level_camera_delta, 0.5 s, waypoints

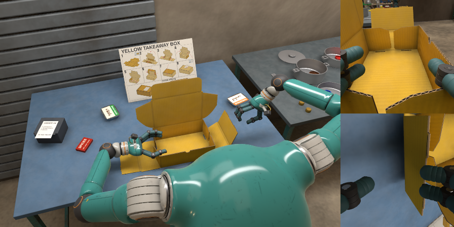R 305 897 913, -57 81 -13, -79 -58 -18, 48, tips 0 -33 133, 12 31 132, -12 31 132. L -68 936 823, 97 6 23, 22 11 -97, 75, tips 0 46 146, 12 -47 147, -12 -47 147. Base. Camera 1029, -2 68 74, 100 3 0

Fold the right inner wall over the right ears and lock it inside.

R436538486498500509497t500503497i500499499m500499499 L499511498501500500503t500502500i500500500m500500500 B500500500
